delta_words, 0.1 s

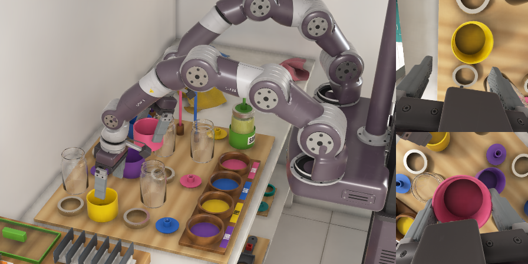R -118 1002 1595, -32 94 -12, -55 -8 83, 85. L -216 1073 1432, -13 99 3, 35 2 93, 94. Base. Camera 1211, 1 53 85, 100 -2 0

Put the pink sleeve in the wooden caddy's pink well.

R right 64 down 3 away 22 tipaway 3 cw 8 close 8 L left 20 down 21 away 21 tipaway 1 ccw 3 tipleft 1 B500500500
